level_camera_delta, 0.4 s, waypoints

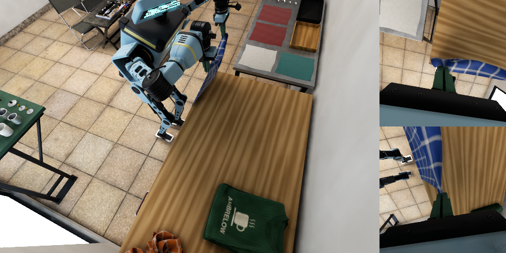R 53 701 751, 15 99 -7, 91 -17 -37, 2. L 159 686 1020, 16 98 -7, -38 -1 -93, 2. Base. Camera 1852, -5 86 51, 100 5 0

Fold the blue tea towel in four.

R498499501500500500498 L498499501500500500498 B536499500
